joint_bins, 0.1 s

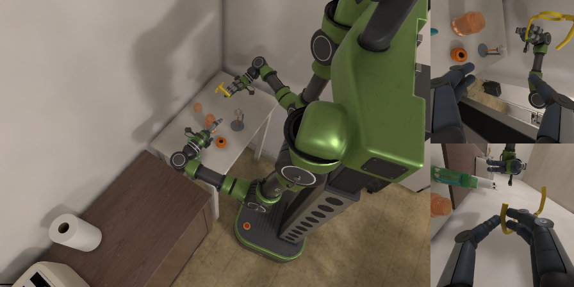R joints 40 -3 97 60 -97 -111, 458 -243 1056, 34 93 13, -34 -1 94, 7, tips 0 -10 145, 12 15 146, -12 13 146. L joints -2 4 93 102 -105 86, 433 -16 1064, -14 -86 -49, -32 -43 85, 94, tips 0 56 145, 12 -55 146, -12 -55 147. Torso joints 744. Camera 158 570 2048, 21 -46 -86, -92 -39 -2

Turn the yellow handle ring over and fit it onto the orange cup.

120 131 134 121 128 115 0 128 128 128 128 128 128 128 128 128 128 128 128 129 128 129 190 128 128 128 128 128 128 128 128 128 128
